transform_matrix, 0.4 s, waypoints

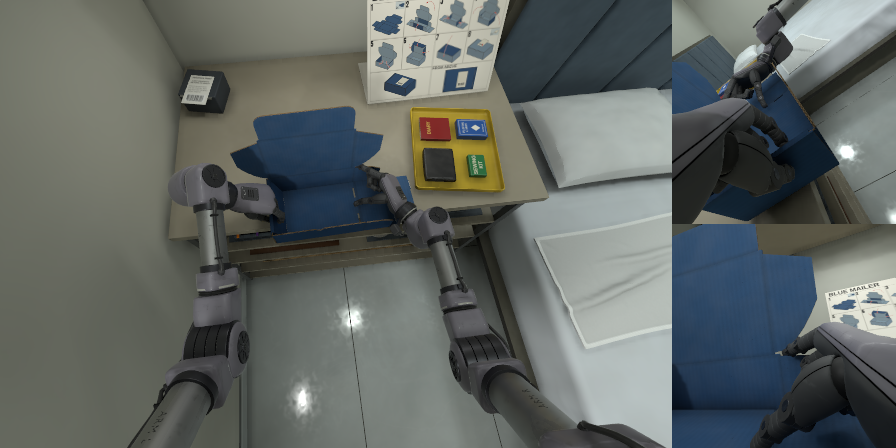R 603 -133 843, 46 76 -45, 82 -17 55, 65, tips 17 -5 125, 26 107 124, 5 44 74, -11 40 66, -27 37 60. L 529 120 863, 0 -8 -100, -1 100 -8, 0, tips 13 -43 123, 23 -69 124, 5 -45 63, -12 -43 56, -28 -40 51. Base. Head -9 69. Camera 216 -8 1576, 36 -5 -93, -15 -99 0
right matrix: -0.343 0.819 0.461 0.603 0.625 -0.167 0.763 -0.133 0.701 0.549 -0.454 0.843; gripper: 0.065; thumb: 0.017 -0.005 0.125; index: 0.026 0.107 0.124; middle: 0.005 0.044 0.074; ring: -0.011 0.040 0.066; little: -0.027 0.037 0.060
left matrix: -1.000 -0.010 -0.002 0.529 -0.010 0.997 -0.080 0.120 0.003 -0.080 -0.997 0.863; gripper: 0.000; thumb: 0.013 -0.043 0.123; index: 0.023 -0.069 0.124; middle: 0.005 -0.045 0.063; ring: -0.012 -0.043 0.056; little: -0.028 -0.040 0.051
base: 0.000 0.000 0.000
head: -0.150 1.200

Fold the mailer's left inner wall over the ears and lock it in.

right matrix: -0.372 0.799 0.473 0.601 0.640 -0.149 0.754 -0.131 0.673 0.583 -0.456 0.839; gripper: 0.075; thumb: 0.001 -0.014 0.119; index: 0.027 0.112 0.121; little: -0.026 0.037 0.060
left matrix: -1.000 -0.002 -0.002 0.528 -0.001 0.996 -0.087 0.116 0.002 -0.087 -0.996 0.866; thumb: 0.020 -0.077 0.104; index: 0.021 -0.043 0.114; middle: 0.005 -0.045 0.064
head: -0.149 1.200
